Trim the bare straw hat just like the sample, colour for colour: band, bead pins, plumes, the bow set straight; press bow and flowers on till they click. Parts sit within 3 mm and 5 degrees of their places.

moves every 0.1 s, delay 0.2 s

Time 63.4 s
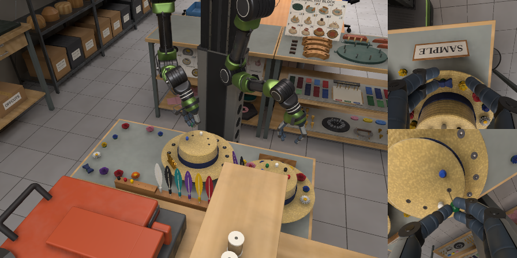C539 R495721539509599514437495577000t500492645i512509647m488509646e464695624 L601727519500600500588500452040t500529646i512472646m488472646e544692600

R500506500501500500500
R501506498503500501500
R501506497505500501500
R501506496507500502500
R501506496507500502500
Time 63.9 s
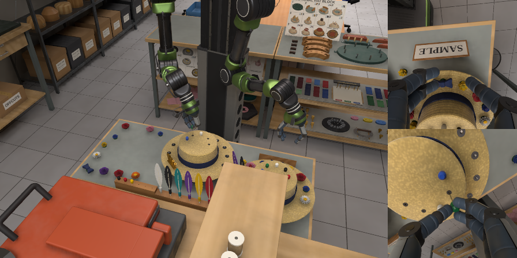C539 R495724538508598517437492577000t500492645i512509647m488509646e464695623 L601727519500600500588500452040t500529646i512472646m488472646e544692600

R501505495508500502500
R501506497508500502500
R501506497508500502500
R501506499506500502500
R501506499504500501500
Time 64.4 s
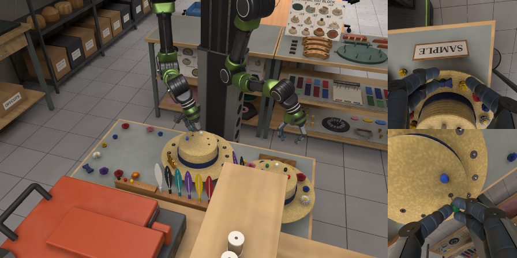C539 R496727537506596528437481575000t500492645i512509647m488509646e465694615 L601727519500600500588500452040t500529646i512472646m488472646e544692600

R500507500
R500507501
R499507501
R500507501
R500507501
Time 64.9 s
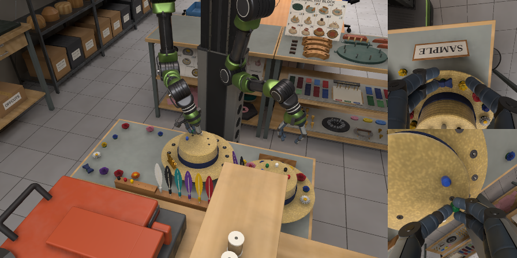C539 R496729536505595532437478575000t500492645i512509647m488509646e466694614 L601727519500600500588500452040t500529646i512472646m488472646e544692600

R500507501
R500505502
hold
hold
hold
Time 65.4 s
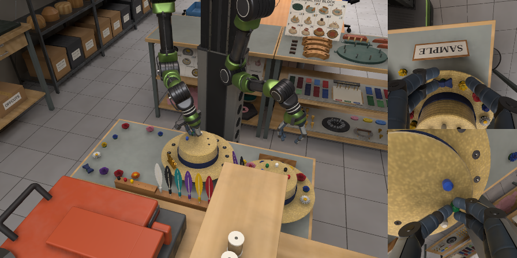C539 R496732536505595532437478575000t500492645i512509647m488509646e466694614 L601727519500600500588500452040t500529646i512472646m488472646e544692600

Rt500503499i500497499m500498500
Rt500501500i500499500m500499500
Rt500499500i500501500m500501500
Rt500497500i500503500m500503500
Rt500496500i500504500m500504500
Rt500493500i500506500m500506500
Rt500494500i500507500m500508500
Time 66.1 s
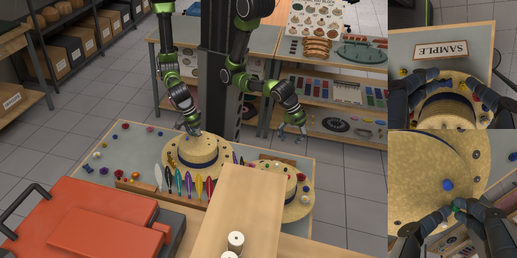C539 R496732536505595532437478575005t500489646i512512647m488511646e466694614 L601727519500600500588500452040t500529646i512472646m488472646e544692600

Ri500506500m500508500
Rt500498500i500501500m500502500
hold
R500497501t500499500i500498500m500498500
R500487501t500499500
R495479498
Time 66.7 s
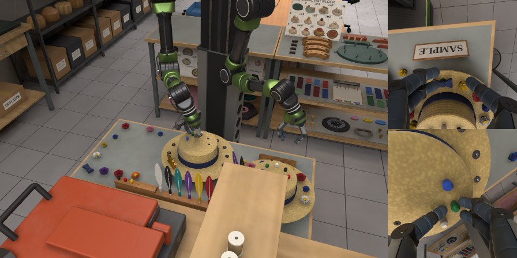C539 R496732536505595532437478575017t500484646i512517647m488517646e466694614 L601727519500600500588500452040t500529646i512472646m488472646e544692600

R481477490498501501500
R464483479496502501500
R447495469494503502500
R436506463493503502500
R430512460492504503500
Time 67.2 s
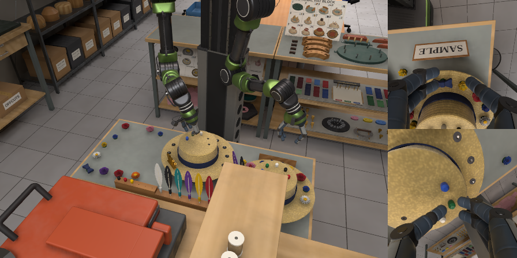C539 R489725532505596529438480576017t500483646i512516647m488517646e464693610 L601727519500600500588500452040t500529646i512472646m488472646e544692600

R428515459491504503500
R428515459491504503500
R429515459491504503500
R429515458491504502500
R428515458491504502500
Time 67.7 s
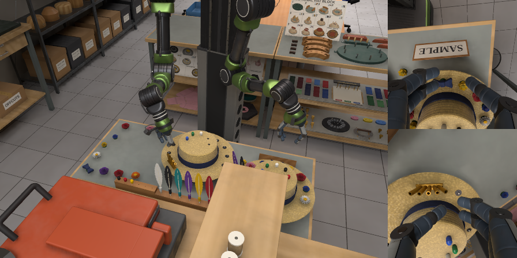C539 R461731515503598519443487581017t500483646i512516647m488516646e458690602 L601727519500600500588500452040t500529646i512472646m488472646e544692600

R428516458491503502500
R429515459491503503500
R432515460491503503500
R439514465491504502500
R456516475
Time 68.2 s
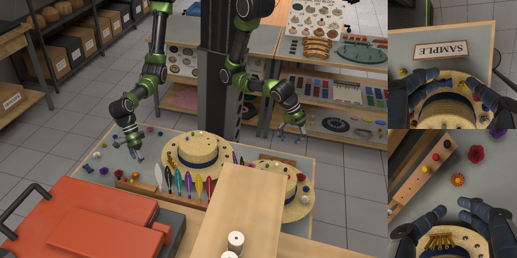C539 R431737497502600507448495585017t500483646i512516647m488516646e447683588 L601727519500600500588500452040t500529646i512472646m488472646e543691600

R473516485496502501500
R489511493
R496505498
hold
hold
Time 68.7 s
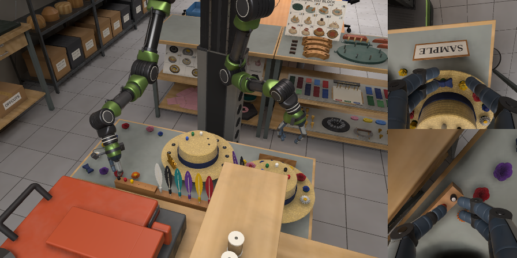C539 R416743488501600501451500587017t500483646i512516647m488516646e441678582 L601727519500600500588500452040t500529646i512472646m488472646e543691601

R501509501
R502518502499500501500t500504500i500496500m500497500
R502525502t500505500i500495500m500496500
R501524502t500505500i500495500
R500516501t500505500i500495500m500496500
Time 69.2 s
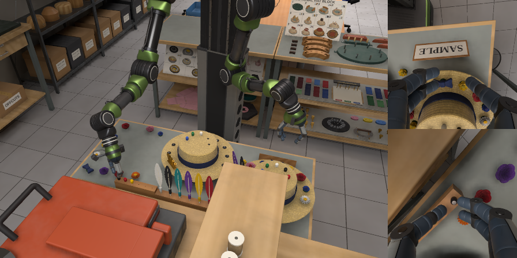C539 R416747488500600500451500587014t500484646i512515647m488515646e441678582 L601727519500600500588500452040t500529646i512472646m488472646e543691600

R500508501t500505500i500495500m500496500
Rt500505500i500495500m500496501
Rt500502499i500498499m500499500
Rt500505497i500497498m500497498
Rt500507496i500495497m500495497
